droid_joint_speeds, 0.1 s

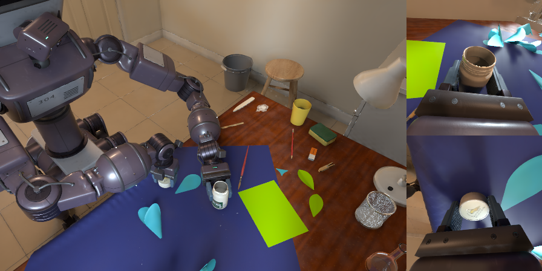R joints 106 25 -76 87 -105 86 -30, 644 116 18, -1 -1 -100, 91 42 -1, 53. L joints 61 53 -34 91 -139 5 15, 842 185 52, 80 -59 -12, -60 -80 -1, 52. Torso joints 94. Camera 1141 -222 841, -47 51 -71, 73 68 0

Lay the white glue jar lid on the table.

[0.00, 0.00, 0.00, 0.00, 0.00, 0.00, 0.00, 0.25, 0.00, 0.00, 0.00, 0.00, 0.00, 0.00, 0.00, 0.15, 0.000]
